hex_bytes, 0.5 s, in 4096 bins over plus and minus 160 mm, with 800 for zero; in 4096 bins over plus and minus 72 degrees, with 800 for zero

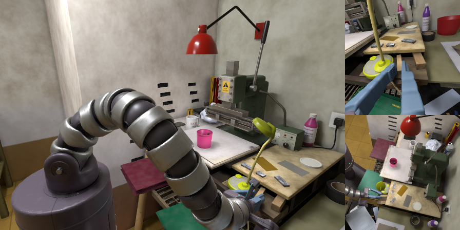R 331 537 628, 64 36 68, 73 1 -69, 18. Camera 594, 0 30 95, 100 1 0

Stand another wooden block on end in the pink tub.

8307EE72E800800800E5D
